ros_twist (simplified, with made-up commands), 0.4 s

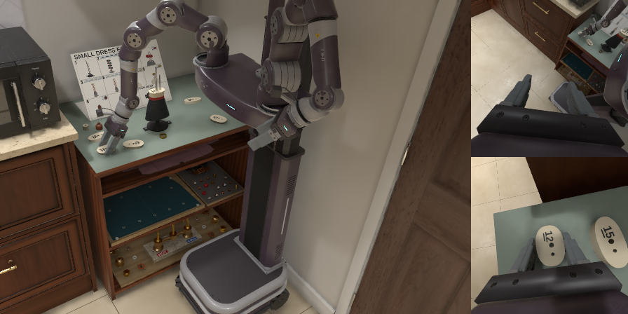R 413 -403 818, 53 0 -85, 0 -100 -1, 52. L 252 331 1234, 42 -58 -70, -82 -58 -1, 69. Base. Camera 941 1085 1884, -52 -63 -58, -80 59 7

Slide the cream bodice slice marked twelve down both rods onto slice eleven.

right_twist: {linear: {x: 0.000, y: -0.002, z: 0.051}, angular: {x: 0.00, y: 0.00, z: 0.00}}
right_gripper: {position: 0.043}
left_twist: {linear: {x: 0.001, y: -0.001, z: 0.000}, angular: {x: 0.00, y: 0.00, z: 0.00}}
left_gripper: {position: 0.069}
cmd_vel: {linear: {x: 0.000, y: 0.000}, angular: {z: 0.000}}
